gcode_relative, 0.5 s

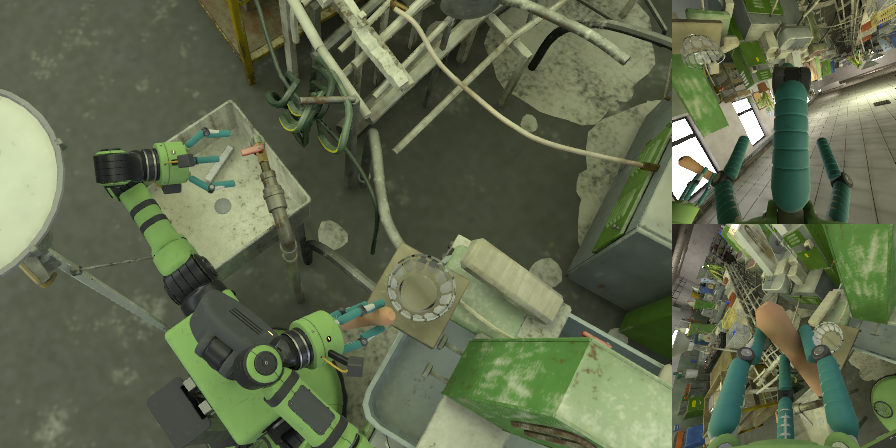R 295 -108 1662, 89 -15 -43, -28 -92 -28, 44. L 278 336 1526, 86 -34 -38, 35 94 -6, 102. Camera 126 -215 2808, 18 23 -96, 79 -61 1

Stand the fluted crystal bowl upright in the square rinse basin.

T1 G91 G1 X0.0 Y0.0 Z0.0 A0.0 B0.0 C0.0 S35.0
T2 G91 G1 X27.4 Y-39.6 Z-4.9 A-6.8 B1.1 C-10.1 S102.0
